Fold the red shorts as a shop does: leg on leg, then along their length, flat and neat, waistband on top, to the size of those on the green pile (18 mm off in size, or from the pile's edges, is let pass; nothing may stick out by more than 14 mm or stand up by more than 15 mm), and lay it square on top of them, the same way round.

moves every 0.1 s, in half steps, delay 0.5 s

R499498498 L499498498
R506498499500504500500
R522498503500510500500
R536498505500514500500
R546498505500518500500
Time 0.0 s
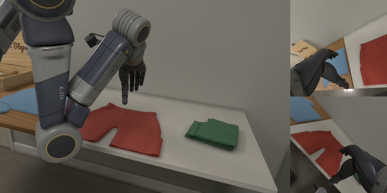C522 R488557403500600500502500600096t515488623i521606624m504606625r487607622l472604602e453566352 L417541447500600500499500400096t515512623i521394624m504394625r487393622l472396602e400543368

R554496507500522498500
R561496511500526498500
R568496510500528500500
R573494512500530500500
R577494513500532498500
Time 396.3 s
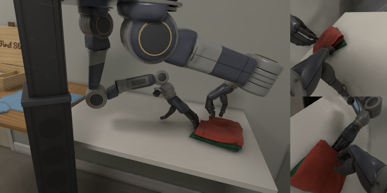C522 R584592448519598492410520538014t515532625i521561626m504561625r488562622l472564610e571528376 L546614457502600499411502545096t515536606i521371607m504370608r487370605l470377585e450584457

R498518500 Lm500499500
R496512499
Re501496504
R498500500
R500490500
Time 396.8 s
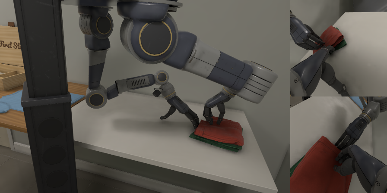C522 R584603448519598492410521538014t515532625i521561626m504561625r488562622l472564610e570533377 L546614457502600499411502545096t515536606i521371607m504370608r487370605l470377585e450584457

R499482498m501501501
R503474497i500502500 Lm499500500
R509472498i500501500
R519480496
R526492494m499500500
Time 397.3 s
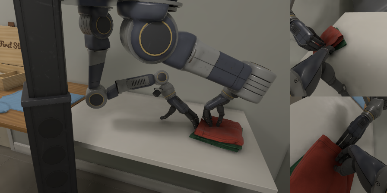C522 R584605448520598492410521538014t515532625i521560625m504561625r488562622l472564610e569534378 L546614457502600499411502545096t515536606i521371607m504369608r487370605l470376585e450584457

R522508495
R511522497 Lm500500499
R505526497
R500522498
R498512500 Lm501500500
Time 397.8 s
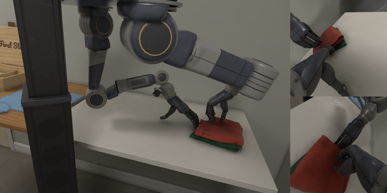C522 R587599448520598492410521538015t515532625i521562626m505562626r488562622l472564610e570531377 L546614457502600499411502545096t515536606i521371607m503370608r487370605l470376585e450584457

Ri500499500
R498492500
R499482498m501500500
R503474497m501500499
R509472496
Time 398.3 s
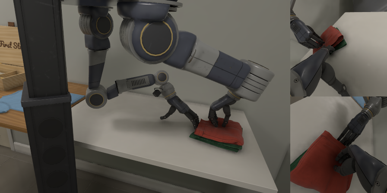C522 R590605447519598492410521538015t515532625i521562625m504562626r488562622l472564610e569533380 L546614457502600499411502545096t515536606i521371607m503370608r487370605l470376585e450584457

R518480494
R525492492m499500501
R520510493
R511522497e494500515
R503526497
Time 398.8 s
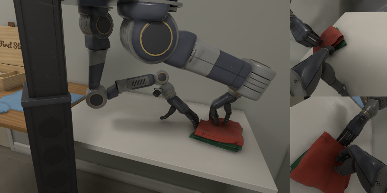C522 R590601447520598492410521538014t515532625i521561625m505561625r488562622l472564610e569532379 L546614457502600499411502545096t515536606i521371607m504370608r487370605l470376585e450584457

R500520498
R498512500
hold
R499492498i500501500
R499482498m501500499
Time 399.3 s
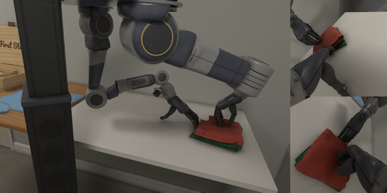C522 R595602446519598492410521538014t515532625i521561625m504561626r488562622l472564610e569531381 L546614457502600499411502545096t515536606i521371607m504370608r487370605l470376585e450584457

R503474497
R508472494
R515480489
R522492487m499500501
R519508488
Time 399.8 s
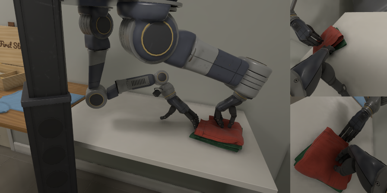C522 R595604445520598492410521538014t515532625i521561625m504561626r488562622l472564610e569532382 L546614457502600499411502545096t515536606i521371607m504370608r487370605l470376585e450584457

R512522493
R503526495
R499522498
R496512499
hold
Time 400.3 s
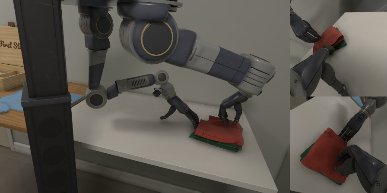C522 R600599443520598492410521538014t515532625i521561625m504561625r488562622l472564610e570529382 L546614457502600499411502545096t515536606i521371607m504370608r487370605l470376585e450584457

R499490498
R499482498m501501500
R498484500
hold
hold
